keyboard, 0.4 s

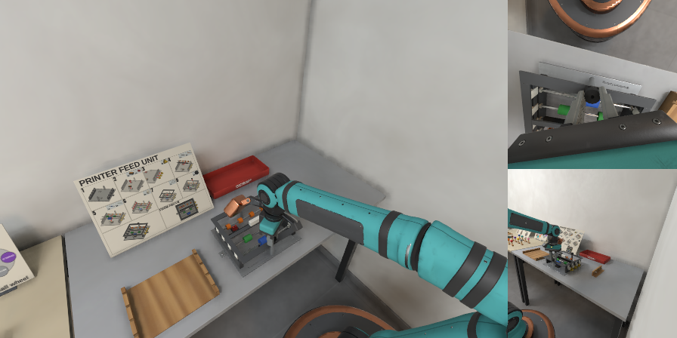R 55 702 518, 0 100 -1, -48 -1 -88, 26. Camera 793, -1 61 79, 100 1 0

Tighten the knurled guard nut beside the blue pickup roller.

> e47 x10
